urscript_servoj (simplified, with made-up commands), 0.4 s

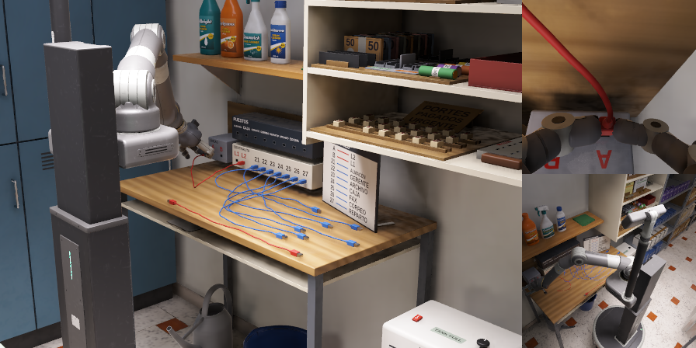R joints -50 68 -3 75 105 -30 -141, 677 500 857, 68 7 -73, -5 100 4, 8, tips 0 -18 158, 30 95 176, 0 13 159, -30 100 174. Torso joints 851. Camera -932 -1673 1544, 63 72 -27, 75 -66 0
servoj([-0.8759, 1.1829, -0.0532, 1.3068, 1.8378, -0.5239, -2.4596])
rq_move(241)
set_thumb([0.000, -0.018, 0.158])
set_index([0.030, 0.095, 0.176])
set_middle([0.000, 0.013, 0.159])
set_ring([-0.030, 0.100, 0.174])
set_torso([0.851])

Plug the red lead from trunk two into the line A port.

servoj([-0.8566, 1.1935, -0.0539, 1.2858, 1.8153, -0.5002, -2.4726])
rq_move(255)
set_thumb([0.000, -0.001, 0.147])
set_middle([0.000, -0.010, 0.145])
set_ring([-0.030, 0.100, 0.175])
